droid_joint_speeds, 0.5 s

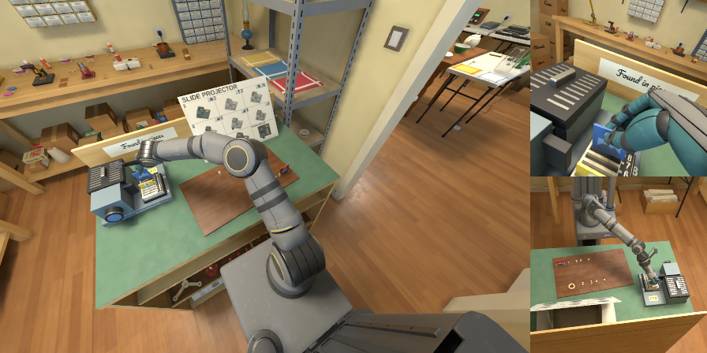R joints 4 53 51 73 -69 29 79, 623 316 114, 6 49 -87, 100 -5 5, 0, tips 13 34 105, 20 45 106, 6 46 106. Torso joints 534. Base. Camera 5 121 639, 53 -31 -79, -51 -86 0

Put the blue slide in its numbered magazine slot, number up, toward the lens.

[0.01, 0.01, -0.03, 0.04, -0.02, -0.10, 0.07, 1.00, 0.000, 0.000, 0.000, 0.000, 0.000, 0.000, 0.000, 0.000, 0.000, 0.000, 0.000, 0.000, 0.000]
